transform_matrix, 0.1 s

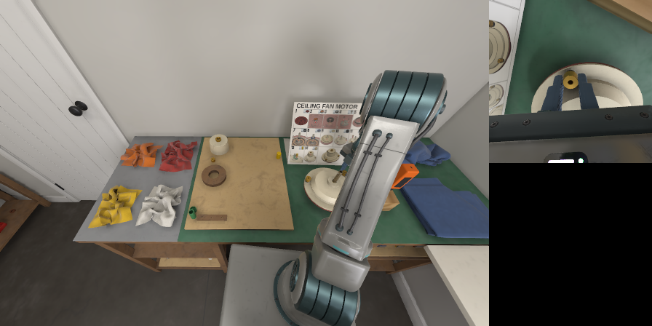R 520 -233 90, 0 0 -100, -85 -52 0, 21. Base. Camera 0 158 717, 64 7 -77, 10 -99 0
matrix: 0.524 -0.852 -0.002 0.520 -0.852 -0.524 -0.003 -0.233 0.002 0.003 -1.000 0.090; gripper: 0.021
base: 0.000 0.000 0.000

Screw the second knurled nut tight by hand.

matrix: 0.201 -0.980 -0.003 0.520 -0.980 -0.201 -0.002 -0.231 0.002 0.003 -1.000 0.090; gripper: 0.036
